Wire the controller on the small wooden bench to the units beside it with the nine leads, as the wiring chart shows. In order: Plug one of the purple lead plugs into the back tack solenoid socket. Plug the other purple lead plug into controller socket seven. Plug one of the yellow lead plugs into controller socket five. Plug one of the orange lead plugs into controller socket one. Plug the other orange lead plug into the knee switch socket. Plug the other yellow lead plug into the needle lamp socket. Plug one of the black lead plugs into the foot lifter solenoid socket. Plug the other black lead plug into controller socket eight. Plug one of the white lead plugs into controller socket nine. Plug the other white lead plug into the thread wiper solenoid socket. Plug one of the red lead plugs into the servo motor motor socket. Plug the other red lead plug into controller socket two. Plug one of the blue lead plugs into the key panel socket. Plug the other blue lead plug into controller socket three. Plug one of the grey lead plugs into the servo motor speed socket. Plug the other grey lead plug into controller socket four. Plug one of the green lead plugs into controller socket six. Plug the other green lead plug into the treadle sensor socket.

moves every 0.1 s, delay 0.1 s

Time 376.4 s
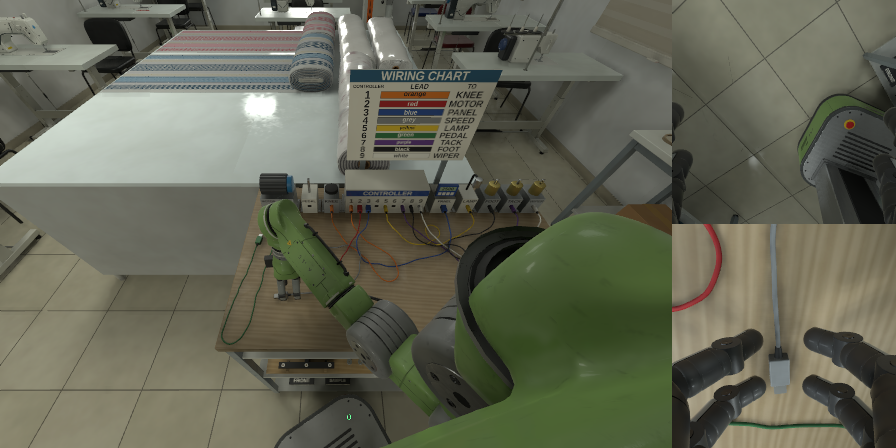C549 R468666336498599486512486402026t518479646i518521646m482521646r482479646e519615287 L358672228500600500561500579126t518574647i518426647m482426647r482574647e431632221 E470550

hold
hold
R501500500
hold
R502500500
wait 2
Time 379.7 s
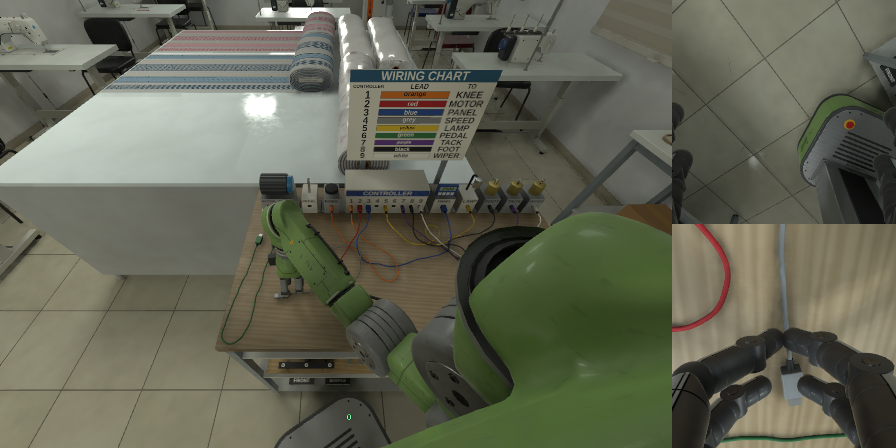C549 R470667339499599487504487401000t519494647i518507648m482517647r482483647e519617288 L358672228500600500561500579126t518574647i518426647m482426647r482574647e431632221 E470550

R522480527502520499500t500503498i500495497m500497499r500503499
R525484531501523499500t500505497i500492496m500492498r500508498
R527487533501524499500
R528489533501525499500
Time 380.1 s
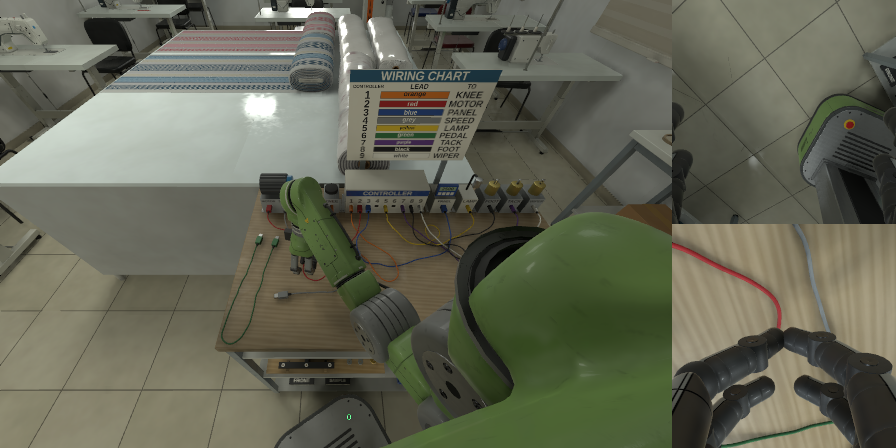C549 R479660352496599490473489404000t519494647i518506648m482513646r482487646e521613293 L358672228500600500561500579126t518574647i518426647m482426647r482574647e431632221 E470550

R529491533501525499500i500493497
R531492532500525500500
R534494530500525500500t500504498
R536496527501526500500i500494497
